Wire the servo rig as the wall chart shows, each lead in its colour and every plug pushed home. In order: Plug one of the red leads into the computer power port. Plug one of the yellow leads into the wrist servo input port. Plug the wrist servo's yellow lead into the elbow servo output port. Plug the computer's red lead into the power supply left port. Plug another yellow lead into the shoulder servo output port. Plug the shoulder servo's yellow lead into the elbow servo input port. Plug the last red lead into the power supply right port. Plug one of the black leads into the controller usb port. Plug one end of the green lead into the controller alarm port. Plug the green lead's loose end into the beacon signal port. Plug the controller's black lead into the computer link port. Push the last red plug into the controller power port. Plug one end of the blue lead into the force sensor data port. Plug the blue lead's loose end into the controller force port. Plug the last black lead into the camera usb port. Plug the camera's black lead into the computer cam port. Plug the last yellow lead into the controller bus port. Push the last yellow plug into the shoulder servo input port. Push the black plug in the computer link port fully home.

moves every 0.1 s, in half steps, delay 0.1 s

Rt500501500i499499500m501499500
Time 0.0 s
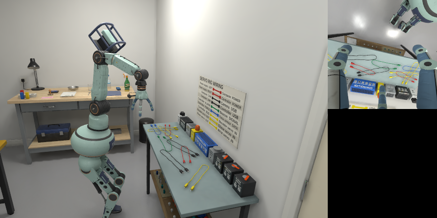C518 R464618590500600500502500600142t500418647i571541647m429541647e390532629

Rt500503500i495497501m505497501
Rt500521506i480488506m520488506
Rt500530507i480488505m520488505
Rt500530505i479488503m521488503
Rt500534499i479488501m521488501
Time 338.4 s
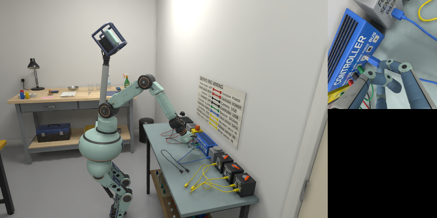C518 R561685583559580506424558472013t500528602i505498641m491500644e472568600

R501500502
hold
hold
R502502499506500499500
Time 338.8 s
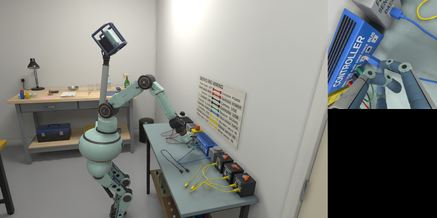C518 R561685583559581505423558473013t500528602i505498641m491500644e472568601

R504502498513502502500
R505502497518502504500
R504504498522502507500
R505504497522502511500
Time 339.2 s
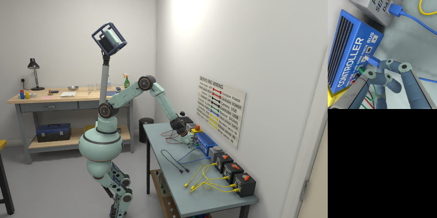C518 R562686583558581513422559480013t500528602i505498641m491500644e473569598

R505504497521500514500
R505504497519500515500
R506504499516502517500
R506504499513502520500
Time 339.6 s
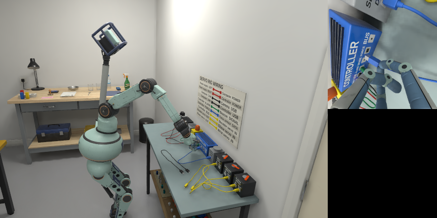C518 R563687583549584525415552490013t500528602i505498641m491500644e475574594

R506504499509502522500
R506502499504502521500
R507504501501502520500
R508502503499502516500
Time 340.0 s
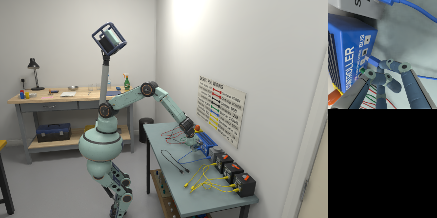C518 R564688583536589529408539493013t500528602i505498641m491500643e478579593

R508502503498502513500
R510500502497502508500
R513502502498502505500
R513500504
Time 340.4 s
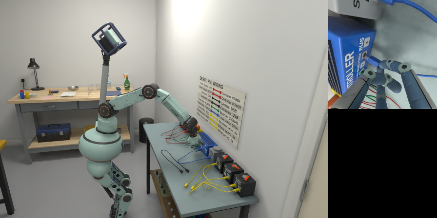C518 R566688583528592527405531495013t500528602i505498641m491500643e480583593

R513500504
R508500503
hold
hold
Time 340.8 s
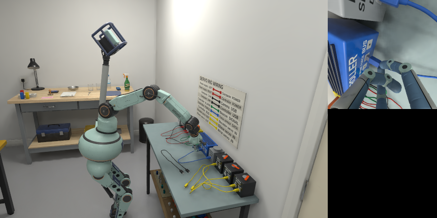C518 R567688584527592527405530495013t500528602i505499641m491502644e481585594

hold
R504500500
R509500500
R512498501
R511496503
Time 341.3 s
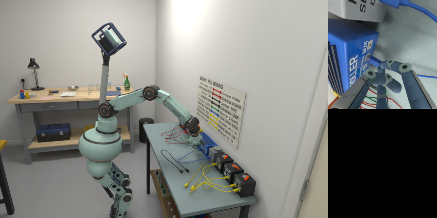C518 R568688584527592527405530495013t500528602i505500641m491502644e481585593

R510494506
R511496508
R511502508
R510504506
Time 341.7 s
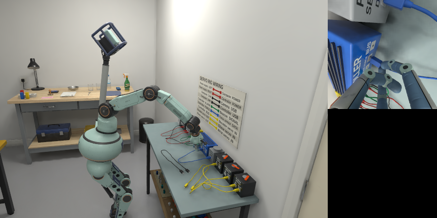C518 R569687584527592527405530495014t500528602i505502642m491504644e482586594

R513504502
R512500501t500500499
R512498501t500500498i485492489
R511496503m515492490
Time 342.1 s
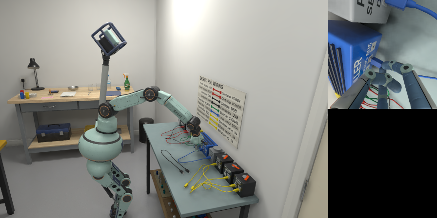C518 R570688584527592527405529495015t500528602i505504642m491506645e482587594

R512496505
R511498508t500500501m515491490
R511502508
R512504505
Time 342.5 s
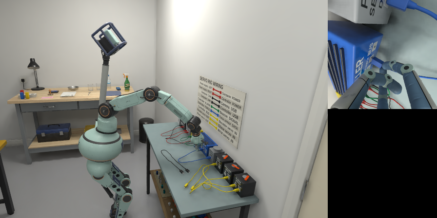C518 R570687584527593527405529495016t500528600i506505642m491507645e482587594

R513504502
R512502501
R509498500
R510496502
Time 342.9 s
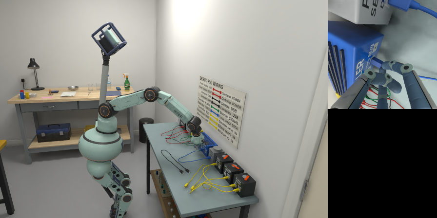C518 R571688585527593527405529495015t500528601i505504642m491506644e483588594

R512496505
R511500508
R511502508
R510504506
